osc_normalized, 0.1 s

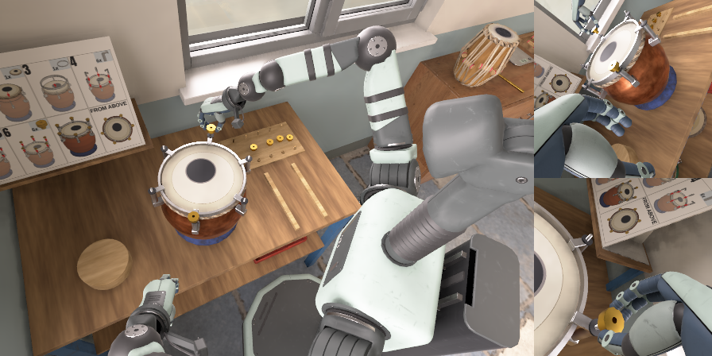R 573 -217 307, 2 4 -100, 99 13 2, 20, tips 13 23 104, 20 56 105, 5 55 105, -9 36 47. L 397 242 322, -3 -1 -100, -51 86 0, 43, tips 13 -12 105, 20 -67 105, 5 -67 105, -8 -34 55. Base. Camera 246 316 1012, 13 -54 -83, -90 -42 13

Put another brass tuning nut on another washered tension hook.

[0.010, -0.004, -0.005, 0.000, 0.000, 0.000, 0.87, 0.000, 0.000, 0.000, 0.000, 0.000, 0.000, 0.000, 0.000, 0.000, 0.000, 0.000, 0.000, 0.000, 0.000, 0.000, 0.000, 0.000, 0.000, -0.07, 0.000, 0.000, 0.000, 0.000, 0.000, 0.000, 0.000, 0.000, 0.000, 0.000, 0.000, 0.000, 0.000, 0.000, 0.000]
